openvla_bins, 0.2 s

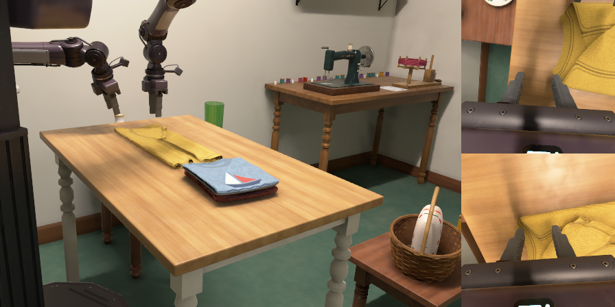R -270 -150 1564, -5 95 31, 54 29 -79, 42. L -414 -160 1533, 8 77 64, 61 47 -64, 43. Base. Camera 1211, 5 -95 -32

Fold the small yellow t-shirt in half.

128 128 128 128 128 128 99 124 131 121 126 129 124 100 128 128 128
